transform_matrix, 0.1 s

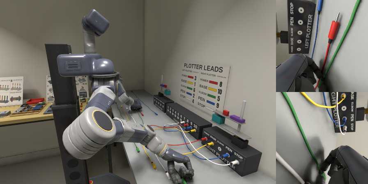R 335 -464 1, 0 -66 -75, 100 -4 4, 4, tips 17 33 106, 18 61 108, 7 43 74, -10 40 66, -21 39 60. L 364 294 1, 6 66 -75, -100 3 -5, 5, tips 16 -33 106, 18 -62 108, 6 -44 74, -10 -40 66, -21 -39 59. Base. Camera 41 -814 486, 29 92 -27, 95 -30 -1
right matrix: 0.060 0.998 0.002 0.335 0.749 -0.044 -0.661 -0.464 -0.660 0.041 -0.750 0.001; gripper: 0.004; thumb: 0.017 0.033 0.106; index: 0.018 0.061 0.108; middle: 0.007 0.043 0.074; ring: -0.010 0.040 0.066; little: -0.021 0.039 0.060
left matrix: 0.012 -0.998 0.055 0.364 -0.753 0.027 0.657 0.294 -0.658 -0.049 -0.752 0.001; gripper: 0.005; thumb: 0.016 -0.033 0.106; index: 0.018 -0.062 0.108; middle: 0.006 -0.044 0.074; ring: -0.010 -0.040 0.066; little: -0.021 -0.039 0.059
base: 0.000 0.000 0.000

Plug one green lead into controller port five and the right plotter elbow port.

right matrix: 0.057 0.998 -0.002 0.335 0.751 -0.045 -0.659 -0.464 -0.658 0.036 -0.752 -0.002; gripper: 0.000; thumb: 0.018 0.035 0.106; index: 0.019 0.056 0.108
left matrix: 0.007 -0.999 0.050 0.363 -0.752 0.028 0.659 0.294 -0.659 -0.042 -0.751 -0.002; gripper: 0.002; thumb: 0.017 -0.034 0.106; index: 0.019 -0.057 0.108
